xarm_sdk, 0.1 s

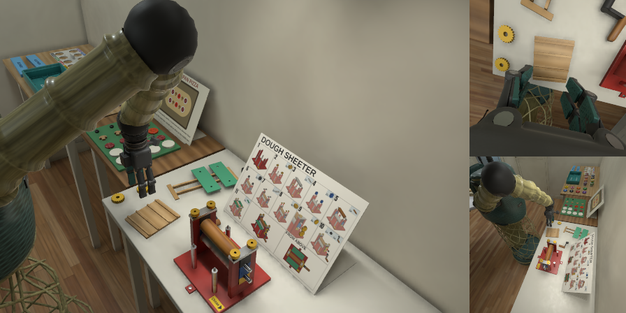R 487 54 152, -1 0 -100, 21 -98 0, 64. Base. Camera 342 -882 913, 36 73 -58, 91 -42 3
arm.set_servo_cartesian([487.2, 54.0, 152.3, -179.9, 0.4, 12.1])
arm.set_gripper_position(484)
base.move(0.0, 0.0, 0.0)

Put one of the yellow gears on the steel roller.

arm.set_servo_cartesian([465.7, 99.2, 131.1, -179.9, 0.4, 27.6])
arm.set_gripper_position(522)
base.move(-0.1, 0.0, 0.0)
